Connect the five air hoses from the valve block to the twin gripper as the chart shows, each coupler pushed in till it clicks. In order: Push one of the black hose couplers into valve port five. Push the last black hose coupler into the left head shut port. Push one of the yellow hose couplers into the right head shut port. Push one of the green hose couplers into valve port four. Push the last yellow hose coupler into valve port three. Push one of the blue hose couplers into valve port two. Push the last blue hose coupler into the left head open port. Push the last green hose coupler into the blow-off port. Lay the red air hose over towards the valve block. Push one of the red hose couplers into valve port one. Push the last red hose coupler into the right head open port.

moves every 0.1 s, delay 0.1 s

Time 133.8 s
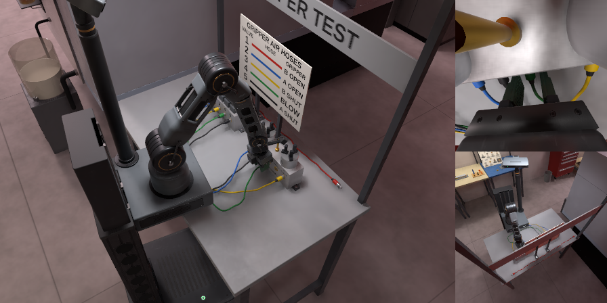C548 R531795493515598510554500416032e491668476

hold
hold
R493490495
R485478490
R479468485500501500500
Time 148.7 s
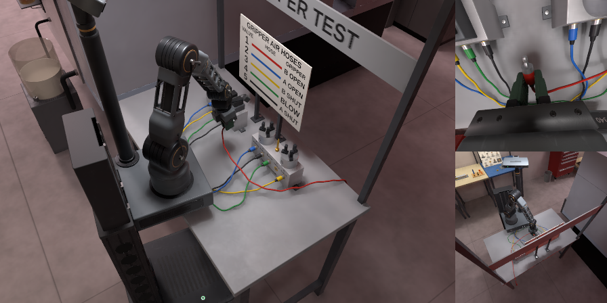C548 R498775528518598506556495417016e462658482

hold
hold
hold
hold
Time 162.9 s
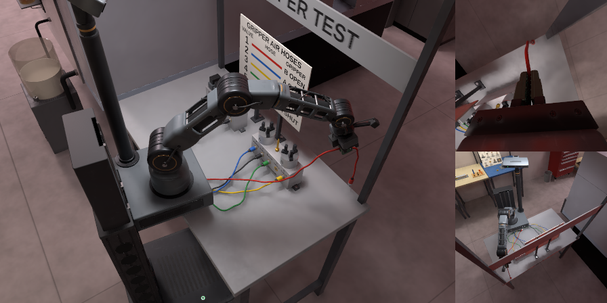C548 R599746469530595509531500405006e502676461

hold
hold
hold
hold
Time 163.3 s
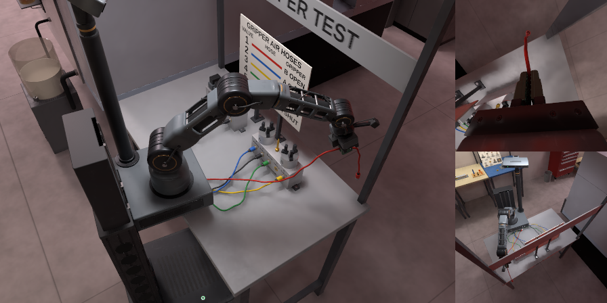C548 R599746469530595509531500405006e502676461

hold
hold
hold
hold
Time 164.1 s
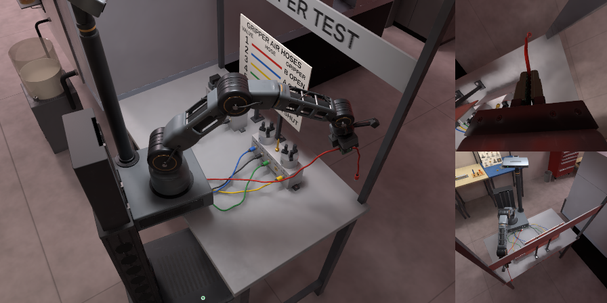C548 R599746469530595509531500405006e502676461

hold
hold
hold
hold
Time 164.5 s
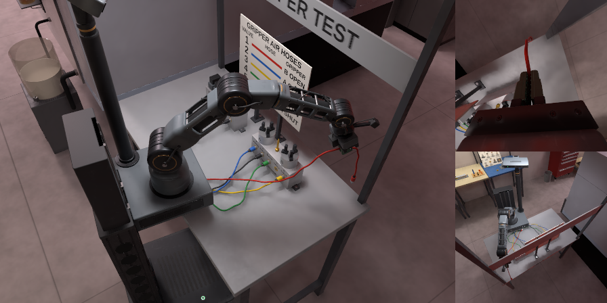C548 R599746469530595509531500405006e502676461

hold
hold
hold
hold
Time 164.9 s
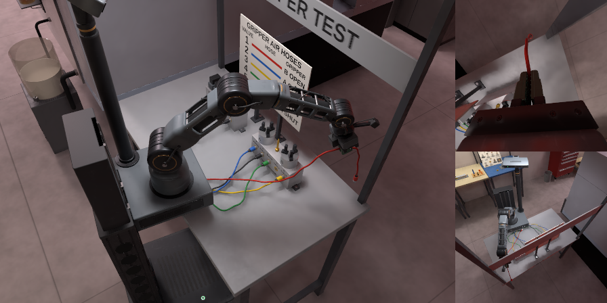C548 R599746469530595509531500405006e502676461

hold
hold
hold
hold
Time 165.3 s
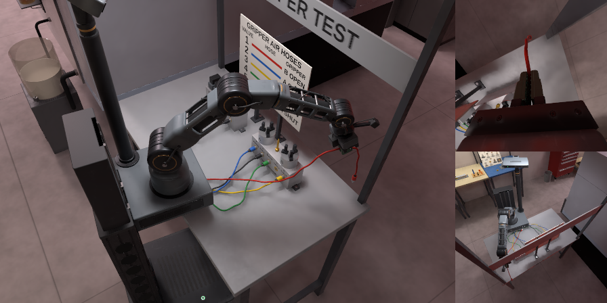C548 R599746469530595509531500405006e502676461

hold
hold
hold
hold
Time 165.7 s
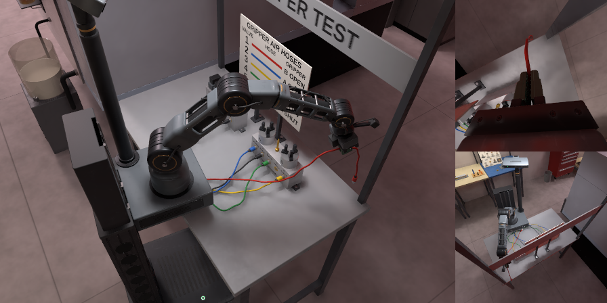C548 R599746469530595509531500405006e502676461

hold
hold
hold
hold
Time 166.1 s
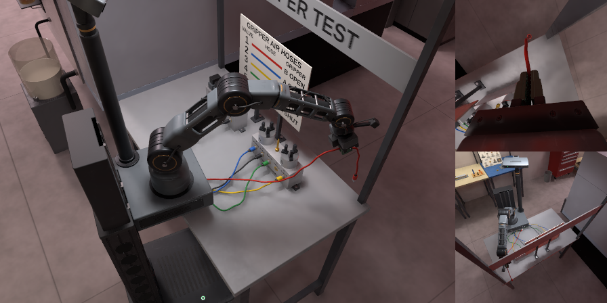C548 R599746469530595509531500405006e502676461

hold
hold
hold
hold
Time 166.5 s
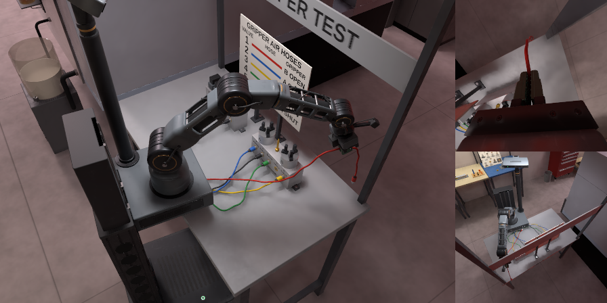C548 R599746469530595509531500405006e502676461

hold
hold
hold
hold
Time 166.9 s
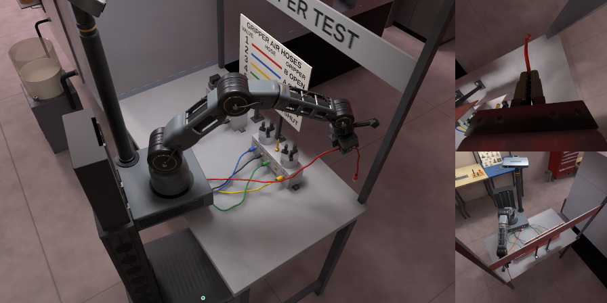C548 R599746469530595509531500405006e502676461

hold
hold
hold
hold
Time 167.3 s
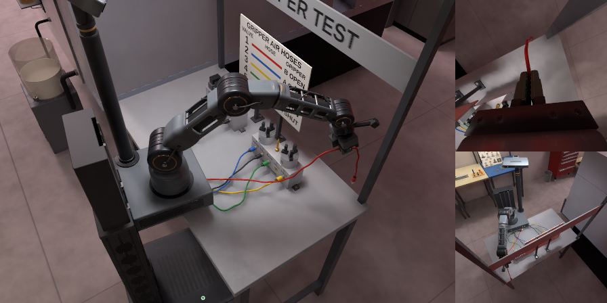C548 R599746469530595509531500405006e502676461

hold
hold
hold
hold
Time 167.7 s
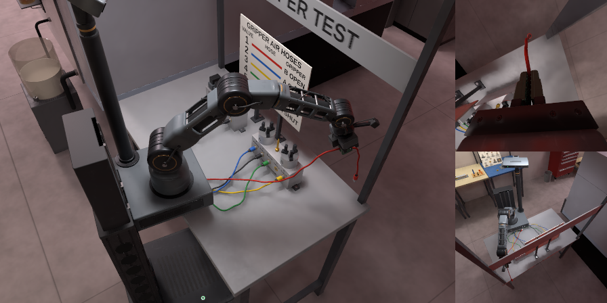C548 R599746469530595509531500405006e502676461

hold
hold
hold
hold
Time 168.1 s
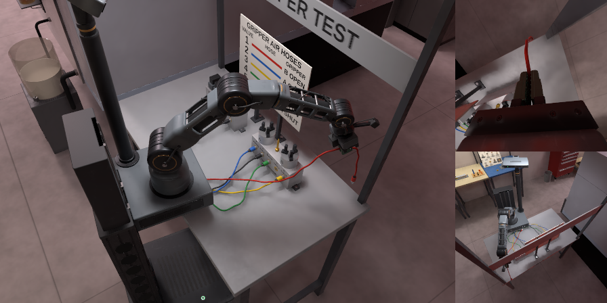C548 R599746469530595509531500405006e502676461

hold
hold
hold
hold
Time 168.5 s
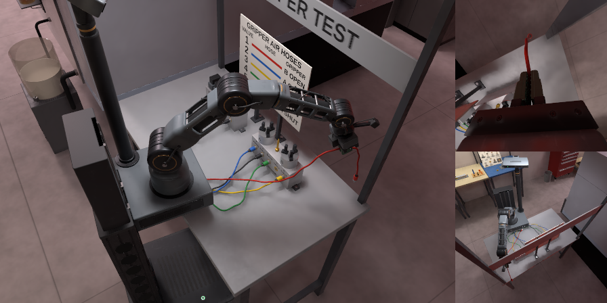C548 R599746469530595509531500405006e502676461

hold
hold
hold
hold
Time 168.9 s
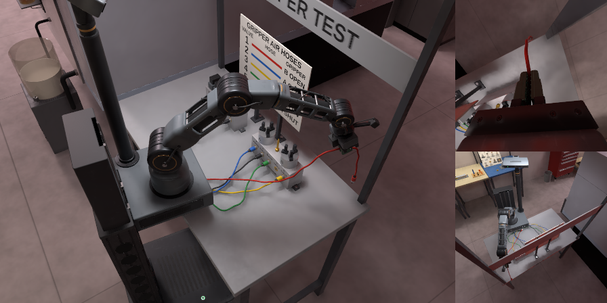C548 R599746469530595509531500405006e502676461

hold
hold
hold
hold
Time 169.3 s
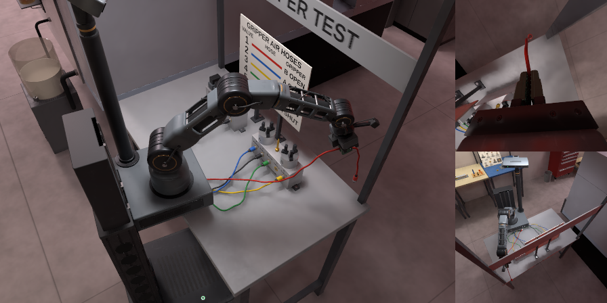C548 R599746469530595509531500405006e502676461

R496489494501500499500
R491477487501500497500
R487466481501501496500
R487461478502501496500
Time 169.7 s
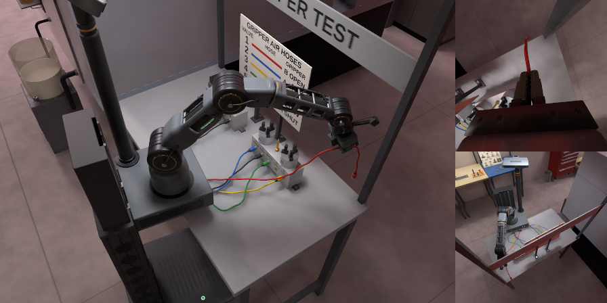C548 R596737464534593510530500405006e497670459

R489459474502501495500
R490460472502502495500
R493461471501502495500
R496462470501502495500
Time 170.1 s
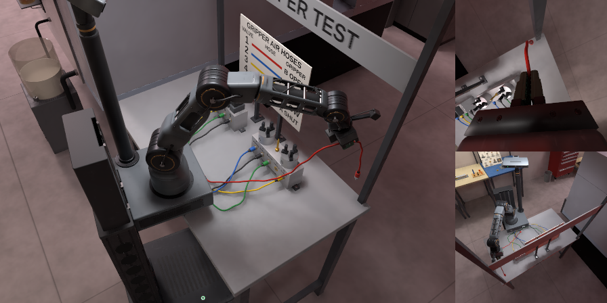C548 R591718450542590512528500404006e487664455

R498462468502502495500
R498463467502502495500
R498464467501502494500
R497465467501502494500
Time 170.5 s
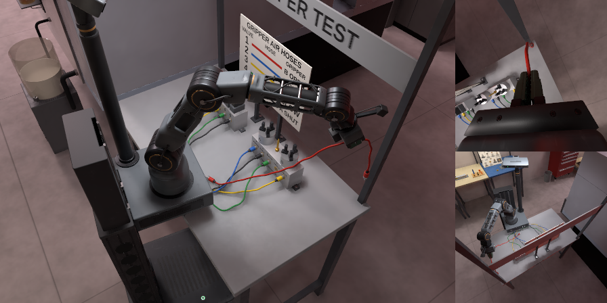C548 R590703438549586513525500403006e484662450

R496465467501503494500
R496466467501503495500
R495467467501503495500
R494468468501503495500
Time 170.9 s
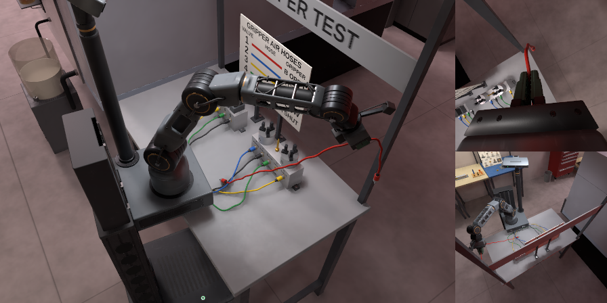C548 R588687422557581512521500402006e482662446

R492467471501502494500
R491468474501502494500
R491469478501502495500
R491469481500501496500
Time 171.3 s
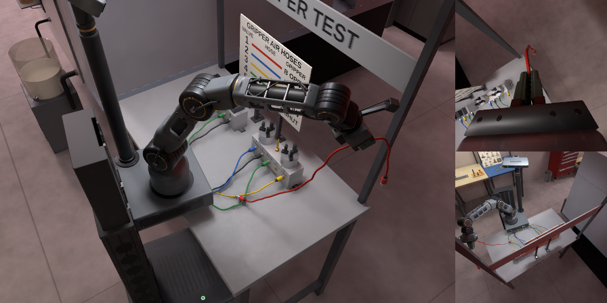C548 R585674412563577512518500402006e481663442

R491471483500500496500
R491473486501500496500
R493478489501500497500
R495484493500500498500
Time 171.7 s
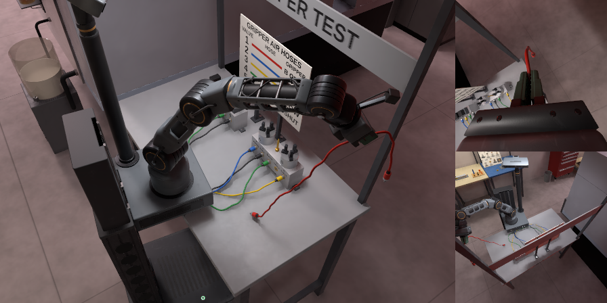C548 R581662405567573512518500402006e483664438

R498492496
R499497499500500499500
hold
hold
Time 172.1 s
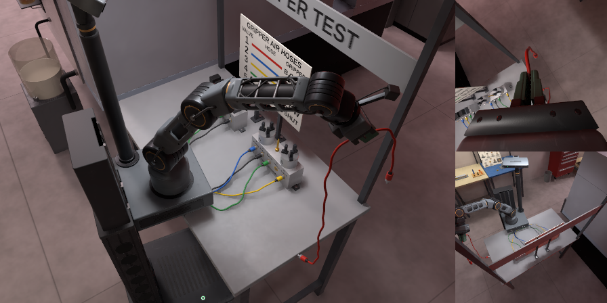C548 R580660404568572512518500402006e483665437

hold
hold
hold
hold
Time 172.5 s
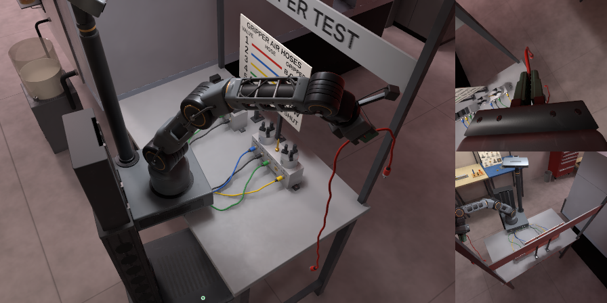C548 R580660404568572512518500402006e483665437

hold
hold
hold
hold
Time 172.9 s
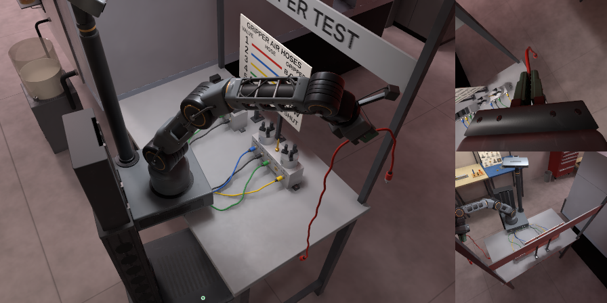C548 R580660404568572512518500402006e483665437

hold
hold
hold
hold
